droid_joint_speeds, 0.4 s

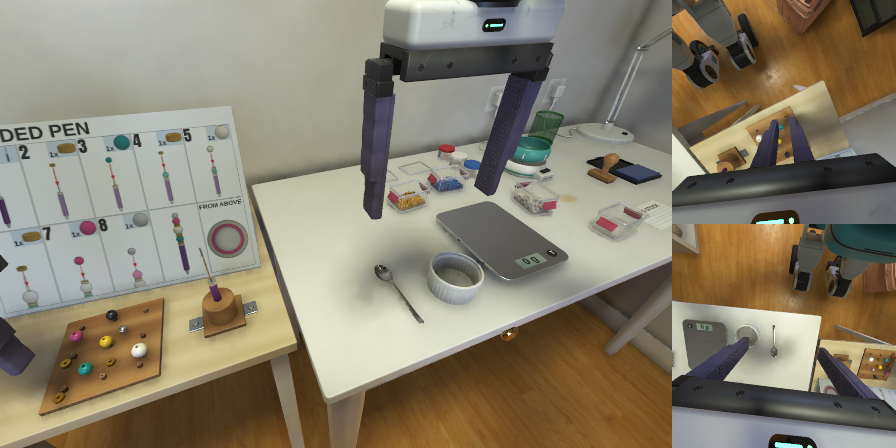R joints 144 44 -114 102 -51 98 -127, 384 -215 1023, 0 0 -100, 0 100 0, 128. L joints 130 50 -123 107 113 -83 33, 430 258 877, 0 0 -100, 27 96 0, 20. Torso joints 215. Base. Camera 152 -27 1197, 75 -25 -61, -32 -95 0

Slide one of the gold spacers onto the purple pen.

[0.00, 0.00, 0.00, 0.00, 0.00, 0.00, 0.00, 0.00, -0.28, 0.04, -0.05, 0.10, -0.27, 0.24, -0.02, 0.84, -0.001, 0.000, 0.000, 0.000]
